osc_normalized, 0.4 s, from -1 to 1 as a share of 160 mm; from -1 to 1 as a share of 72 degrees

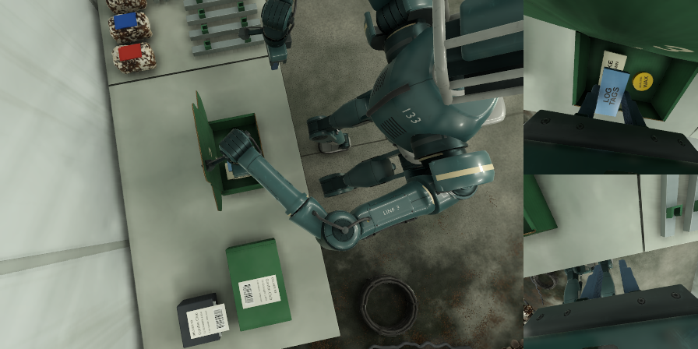R 380 -245 962, 0 0 -100, -1 -100 0, 30. L 540 48 946, 0 0 -100, -1 -100 0, 39. Base. Camera 513 221 1822, -3 -14 -99, -98 20 0

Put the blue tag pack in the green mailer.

[0.000, 0.000, 0.000, 0.000, 0.000, 0.000, 0.45, 0.031, 0.049, -0.371, 0.000, 0.000, 0.000, 0.35, 0.000, 0.000, 0.000]
